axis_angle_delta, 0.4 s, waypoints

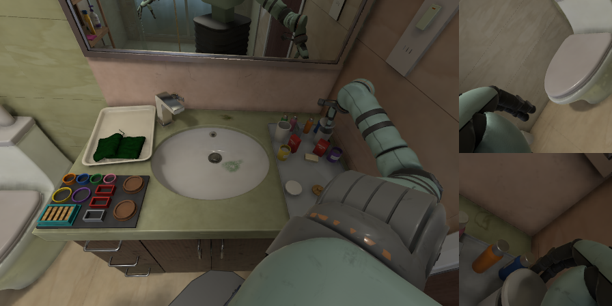R 215 -775 128, 0 0 -100, 34 -94 0, 52, tips 13 8 105, 18 73 105, 3 73 105. L 399 327 138, 0 0 -100, -87 -50 0, 81, tips 13 10 103, 18 -89 104, 3 -90 105. Base. Head -46 45. Camera 95 -61 600, 42 -51 -75, -72 -69 7

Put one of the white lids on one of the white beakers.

right position: -0.3 -0.5 -0.8; rotation: -0.03 -0.02 1.00 8.8; gripper: 3.7; thumb: 0.1 1.0 0.0; index: 0.0 -0.7 0.0; middle: 0.0 -0.4 -0.1
left position: 0.0 0.0 0.0; rotation: 0.91 0.40 0.04 0.1
base: 0.0 0.0 0.0
